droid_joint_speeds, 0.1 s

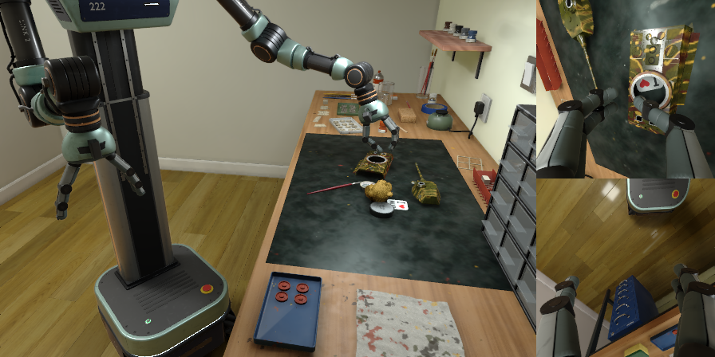R joints 6 0 109 0 -115 -90, 433 -237 145, 0 0 -100, 0 100 0, 126, tips 0 -75 146, 12 74 147, -12 74 147. L joints 11 39 63 39 -54 4, 541 574 66, 43 12 -89, -83 -33 -45, 21, tips 0 20 145, 12 -18 146, -12 -18 146. Torso joints 800. Camera 1142 -403 510, -69 57 -45, 65 76 -2

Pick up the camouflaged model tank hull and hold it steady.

[0.00, 0.00, 0.00, 0.00, 0.00, 0.00, 0.00, 0.000, 0.000, 0.000, 0.000, 0.000, 0.000, 0.000, 0.000, 0.000, 0.22, -0.13, -0.43, 0.02, 0.10, -0.18, 0.83, 0.000, 0.000, 0.000, 0.000, 0.000, 0.000, 0.000, 0.000, 0.000, 0.000]
